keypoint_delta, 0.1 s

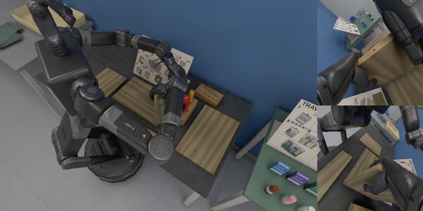R -2 808 583, 3 100 3, -81 0 58, 45, tips 15 17 124, 21 77 125, 4 77 125, -12 78 122, -28 79 109. L 101 807 705, 1 100 3, -80 -1 59, 46, tips 15 -16 124, 21 -77 125, 5 -77 126, -13 -77 121, -28 -79 109. Base. Camera 1050, 0 83 56, 100 0 0

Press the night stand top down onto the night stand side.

R505505499494500503502499498t500500500i500500500m500500500r500500500l500500501 L503505501505502494498500499t500500500i500499500m500500500r500500500l500500499 B500500500
